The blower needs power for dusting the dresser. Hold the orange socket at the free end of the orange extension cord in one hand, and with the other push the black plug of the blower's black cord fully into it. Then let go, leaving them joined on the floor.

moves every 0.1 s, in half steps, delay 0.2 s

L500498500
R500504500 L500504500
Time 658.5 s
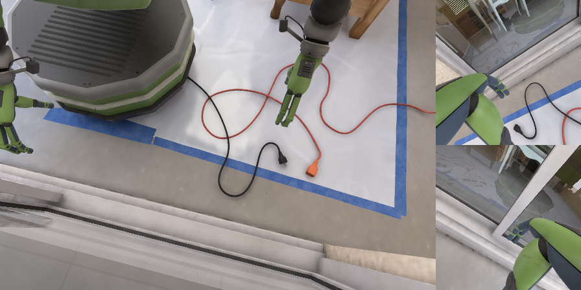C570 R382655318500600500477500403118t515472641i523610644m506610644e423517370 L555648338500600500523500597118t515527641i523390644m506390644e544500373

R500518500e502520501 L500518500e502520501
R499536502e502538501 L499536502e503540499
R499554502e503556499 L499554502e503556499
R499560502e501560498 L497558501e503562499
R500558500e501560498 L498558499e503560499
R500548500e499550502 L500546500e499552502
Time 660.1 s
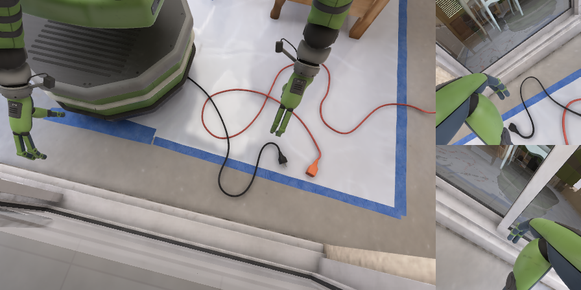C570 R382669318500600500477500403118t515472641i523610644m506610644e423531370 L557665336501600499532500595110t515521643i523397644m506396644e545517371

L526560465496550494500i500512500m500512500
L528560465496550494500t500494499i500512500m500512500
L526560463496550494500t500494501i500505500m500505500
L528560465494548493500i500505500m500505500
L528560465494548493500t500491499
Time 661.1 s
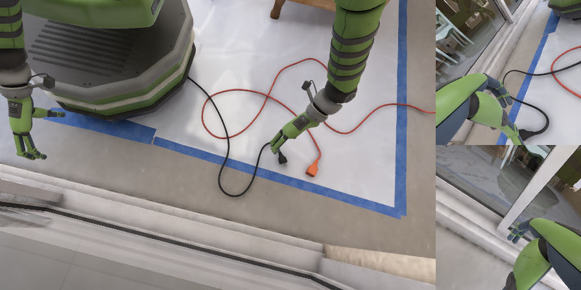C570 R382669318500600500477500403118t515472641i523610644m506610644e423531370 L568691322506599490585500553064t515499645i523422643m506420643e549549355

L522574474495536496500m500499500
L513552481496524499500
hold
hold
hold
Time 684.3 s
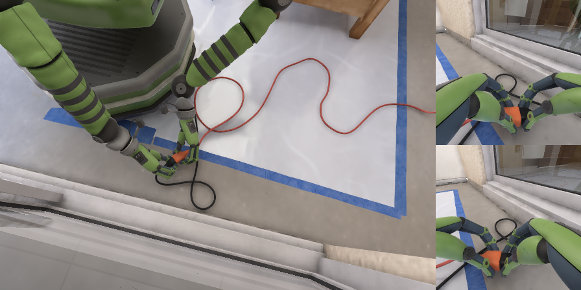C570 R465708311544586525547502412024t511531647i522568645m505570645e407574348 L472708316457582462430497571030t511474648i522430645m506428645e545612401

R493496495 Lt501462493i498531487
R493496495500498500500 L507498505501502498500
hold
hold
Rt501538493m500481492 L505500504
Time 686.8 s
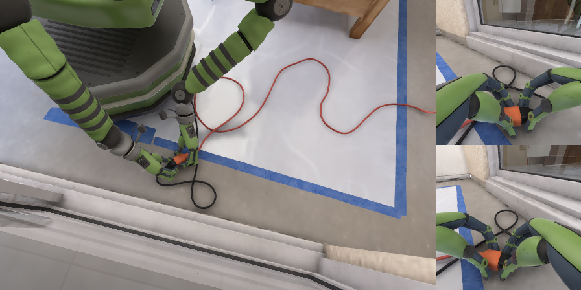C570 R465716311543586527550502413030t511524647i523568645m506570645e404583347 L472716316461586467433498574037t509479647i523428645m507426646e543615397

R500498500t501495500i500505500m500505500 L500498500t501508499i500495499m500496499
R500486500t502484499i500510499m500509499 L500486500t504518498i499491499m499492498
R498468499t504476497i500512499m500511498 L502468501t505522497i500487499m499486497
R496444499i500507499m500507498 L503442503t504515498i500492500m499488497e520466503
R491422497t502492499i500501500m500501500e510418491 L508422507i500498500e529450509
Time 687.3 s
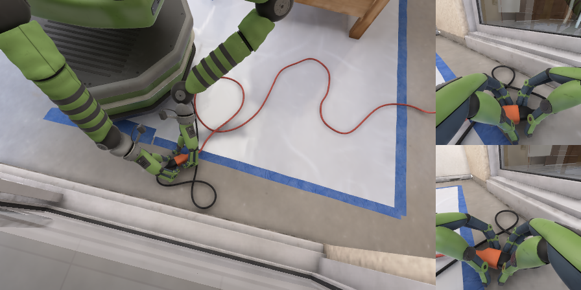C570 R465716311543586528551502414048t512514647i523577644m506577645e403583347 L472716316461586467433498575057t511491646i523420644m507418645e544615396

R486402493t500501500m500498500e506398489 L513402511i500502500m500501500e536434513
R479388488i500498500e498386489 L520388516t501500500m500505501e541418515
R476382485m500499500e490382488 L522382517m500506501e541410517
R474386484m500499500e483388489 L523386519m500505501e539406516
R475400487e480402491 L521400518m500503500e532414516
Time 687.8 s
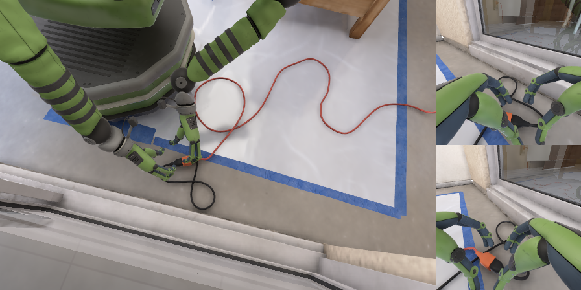C570 R463699309543586527551502414063t515502645i523580644m506580644e404567345 L474699318461586467433498574073t515502645i523416644m506412643e549605398

R481418489e481422495 L518418515e524428515
R488446493 L511446510
hold
hold
R498496499
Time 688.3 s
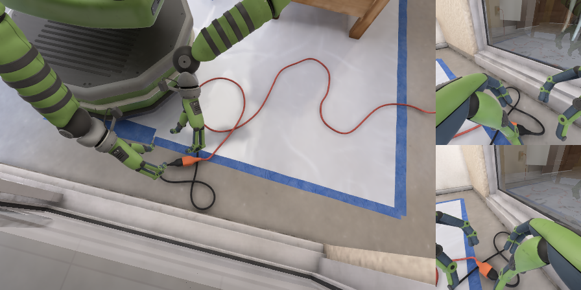C570 R459682307543586527551502414062t515503645i523580644m506580644e401549343 L478682321461586467433498574071t515502645i523416644m506416643e555589401

hold
hold
hold
hold
hold
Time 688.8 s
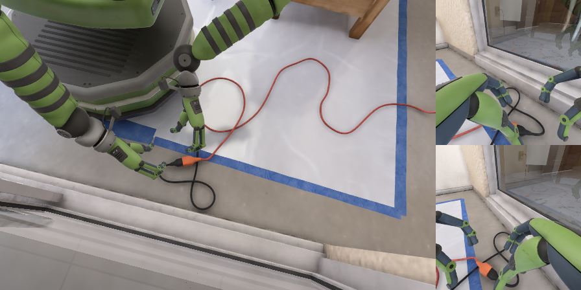C570 R458681307543586528551502414062t515503645i523580644m506580644e401548343 L478681321461586467433498575071t515502645i523416644m506416643e556588401

hold
hold
hold
hold
hold
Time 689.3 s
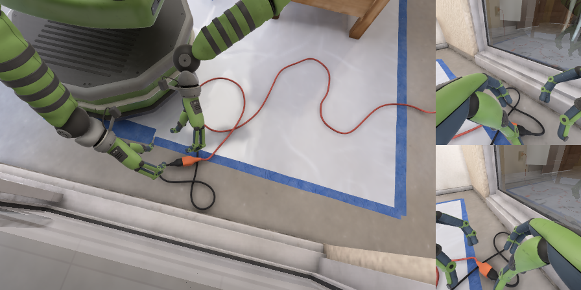C570 R458681307543586528551502414062t515503645i523580644m506580644e400548343 L478681321461586467433498575071t515502645i523416644m506416643e556588401

done
